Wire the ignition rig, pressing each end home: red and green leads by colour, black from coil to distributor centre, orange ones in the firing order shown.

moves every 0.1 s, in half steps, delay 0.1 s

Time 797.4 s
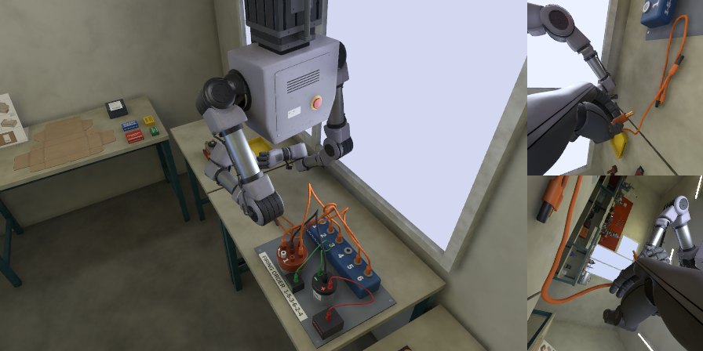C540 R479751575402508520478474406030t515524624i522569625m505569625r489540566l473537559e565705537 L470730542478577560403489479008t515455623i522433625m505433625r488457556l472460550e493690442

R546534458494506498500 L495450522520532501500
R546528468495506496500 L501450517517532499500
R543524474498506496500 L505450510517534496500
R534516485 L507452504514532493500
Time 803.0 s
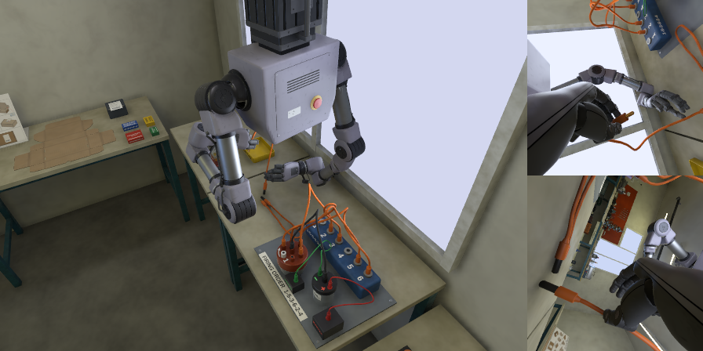C540 R494760565405510530468471410031t515524624i523570625m505569625r489540566l473537559e574701529 L477701545533552578408500539008t515455623i522432625m505433625r488457556l472460550e472702456

hold
hold
hold
hold
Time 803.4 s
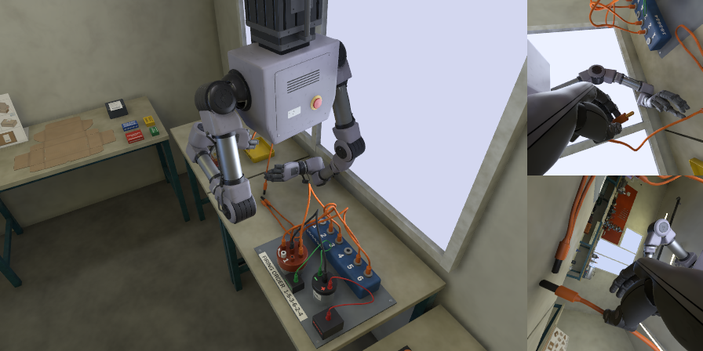C540 R494760565405510530468471410031t515524624i523570625m505569625r489540566l473537559e574701529 L477701545533552578408500539008t515455623i522432625m505433625r488457556l472460550e472702456

hold
hold
hold
hold
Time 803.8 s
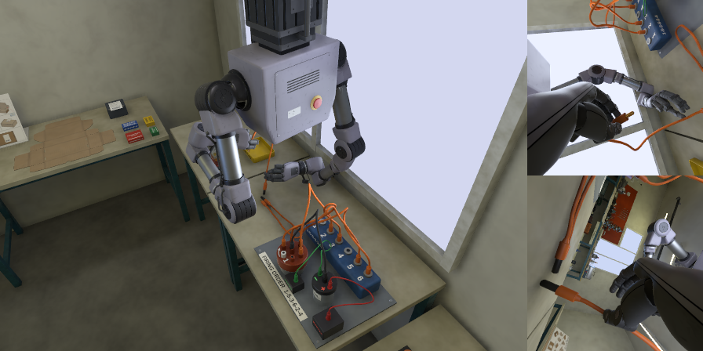C540 R494760565405510530468471410031t515524624i523570625m505569625r489540566l473537559e574701529 L477701545533552578408500539008t515455623i522432625m505433625r488457556l472460550e472702456

hold
hold
hold
hold
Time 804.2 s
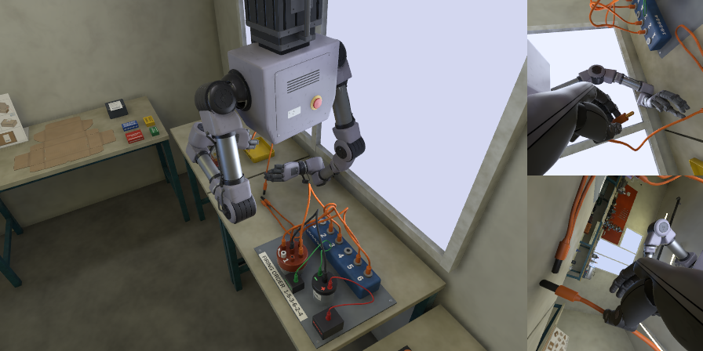C540 R494760565405510530468471410031t515524624i523570625m505569625r489540566l473537559e574701529 L477701545533552578408500539008t515455623i522432625m505433625r488457556l472460550e472702456

hold
hold
hold
hold
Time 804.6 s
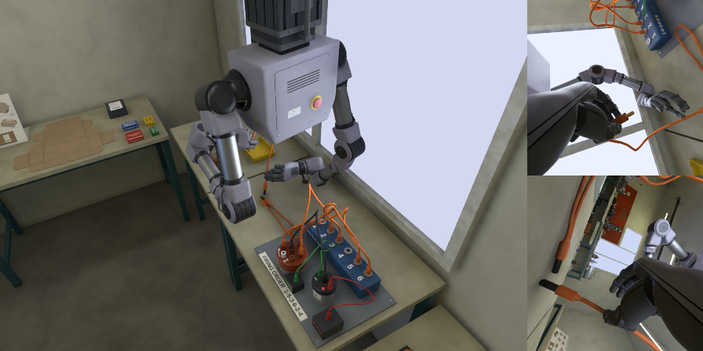C540 R494760565405510530468471410031t515524624i523570625m505569625r489540566l473537559e574701529 L477701545533552578408500539008t515455623i522432625m505433625r488457556l472460550e472702456

hold
hold
hold
hold
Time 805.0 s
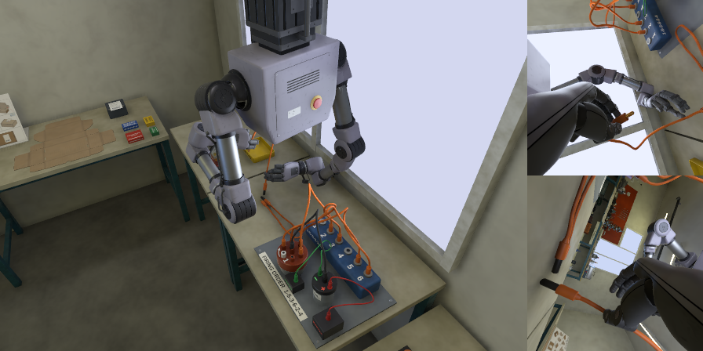C540 R494760565405510530468471410031t515524624i523570625m505569625r489540566l473537559e574701529 L477701545533552578408500539008t515455623i522432625m505433625r488457556l472460550e472702456

hold
hold
R504510493500506497500 L490490502
R506520487501510493500 L482482506
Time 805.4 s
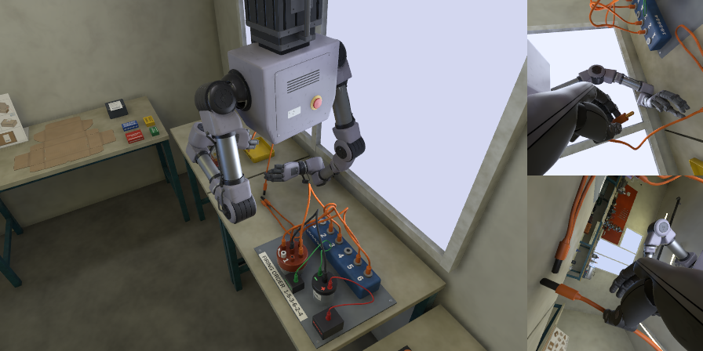C540 R494760565405510530468471410031t515524624i523570625m505569625r489540566l473537559e574701529 L477701545533552578408500539008t515455623i522432625m505433625r488457556l472460550e472702456

R507526482499514492500 L475476508
R507526485501514490500 L475474508
R507526485501514490500 L478476507
R505522485499512492500 L479478506
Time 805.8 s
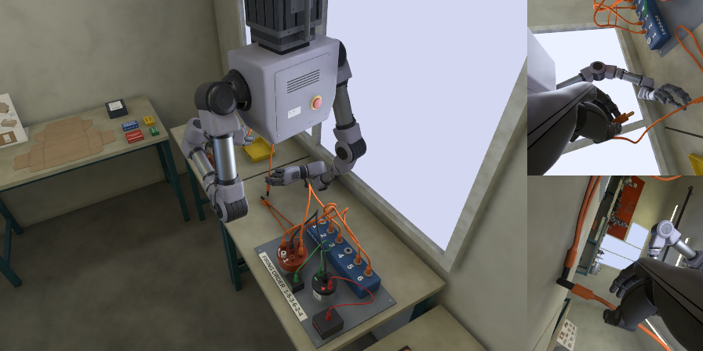C540 R496764563409515538459473413031t515524624i523570625m505569625r489540566l473537559e574700525 L473697546533552578408500539008t514455623i522432625m505433625r488457556l472460550e464703458

R505518488498510493500 L484484507
R505514491500508494500 L486486504
L493492502501500498500
R500502497
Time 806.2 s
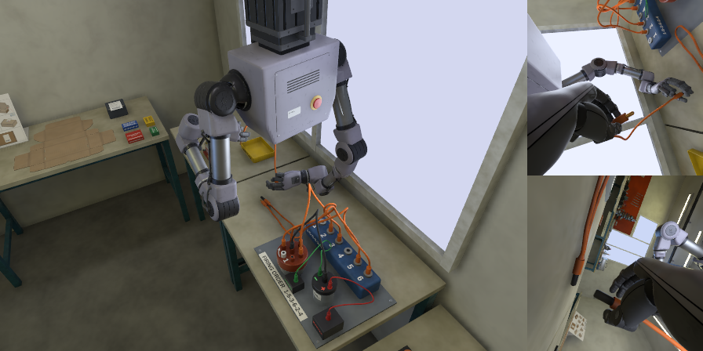C540 R497768561412519544452475416031t515524624i523570625m505569625r489540566l473537559e574699521 L469694548533553578408500539008t514455623i522432625m505433625r488457556l472460550e458704461

hold
hold
hold
hold
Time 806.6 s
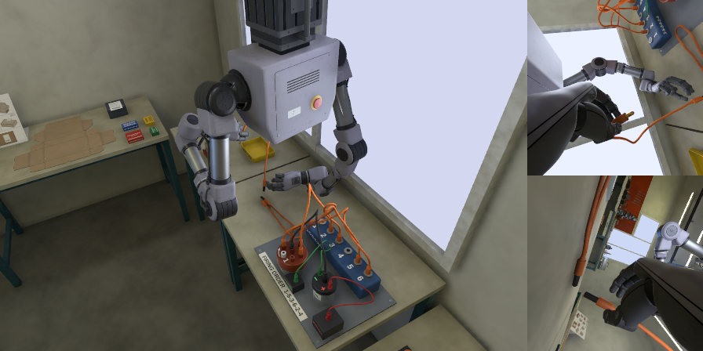C540 R497769560413520545451476416031t515524624i523570625m505569625r489540566l473537559e574699521 L469693548534552578408500539008t514455623i522432625m505433625r488457556l472460550e457703460

hold
R499500502
hold
hold
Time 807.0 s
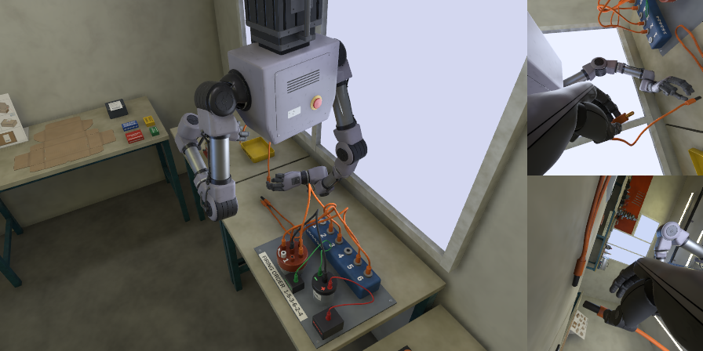C540 R497769560413520545451476416031t515524624i523570625m505569625r489540566l473537559e574699521 L469693548534552579408500539008t514455623i522432625m505433625r488457556l472460550e457703460

hold
hold
hold
hold
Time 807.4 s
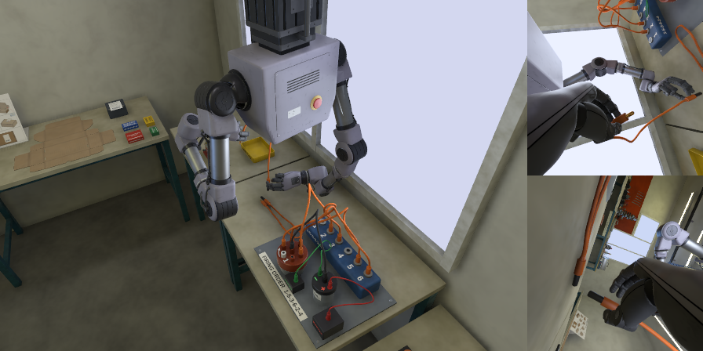C540 R497769560413520545451476416031t515524624i523570625m505569625r489540566l473537559e574699521 L469693548534552579408500539008t514455623i522432625m505433625r488457556l472460550e457703460

hold
hold
hold
hold
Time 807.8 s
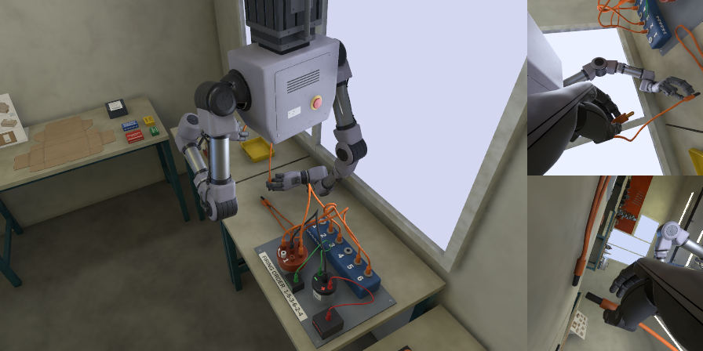C540 R497769560413520545451476416031t515524624i523570625m505569625r489540566l473537559e574699521 L469693548534552579408500539008t514455623i522432625m505433625r488457556l472460550e457703460

hold
hold
hold
hold
